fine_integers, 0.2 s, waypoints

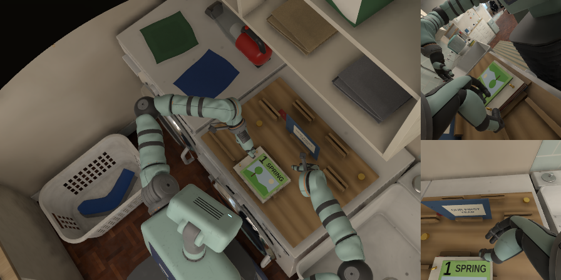R 519 51 977, -21 71 -67, 76 -31 -57, 22, tips 12 22 105, 18 57 106, 3 57 106. L 431 228 926, 0 -1 -100, 0 100 -1, 17, tips 14 -19 91, 14 -60 91, 6 -36 62. Base. Camera 144 -268 2485, 13 36 -92, 78 -61 -13
51904,5142,97750,-20399,-10926,-2057,2235,1240,2185,10457,1751,5691,10570,300,5668,10566,43098,22767,92646,-63,-31367,82,1723,1383,-1858,9078,1381,-6044,9148,556,-3636,6243,0,0,0

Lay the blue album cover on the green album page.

53745,5443,100256,-19455,-12431,-4002,2229,1268,2225,10453,1745,5674,10558,303,5676,10563,43109,22732,92602,-63,-31362,76,1728,1376,-1821,9078,1372,-6081,9147,557,-3642,6189,5,6,-2
